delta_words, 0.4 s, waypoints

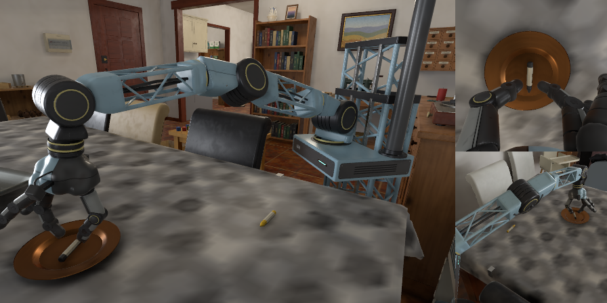R -331 338 484, -14 99 1, -99 -14 6, 28, tips 0 -28 176, 30 124 157, 0 23 178, -30 120 161. Camera 393, 0 31 95, 100 -1 0

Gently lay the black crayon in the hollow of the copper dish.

R right 18 up 64 away 14 tipaway 0 open 29t500486500i500500500m500518500r500502498
